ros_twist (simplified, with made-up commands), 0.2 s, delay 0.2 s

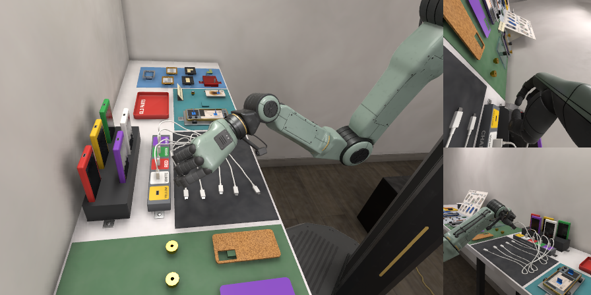R 429 525 99, 61 45 -65, -38 89 26, 2, tips 23 41 129, 27 70 131, 8 54 76, -14 52 67. Base. Camera 107 832 532, 44 -66 -61, -79 -61 9

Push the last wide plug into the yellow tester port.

twist: {linear: {x: 0.064, y: 0.039, z: -0.029}, angular: {x: 0.03, y: -0.75, z: 0.54}}
gripper: {position: 0.000}
thumb: {thumb_x: 0.000, thumb_y: 0.000, thumb_z: 0.000}
index: {index_x: 0.000, index_y: 0.000, index_z: 0.000}
middle: {middle_x: 0.000, middle_y: 0.000, middle_z: 0.000}
ring: {ring_x: 0.000, ring_y: 0.000, ring_z: 0.000}
cmd_vel: {linear: {x: 0.000, y: 0.000}, angular: {z: 0.00}}
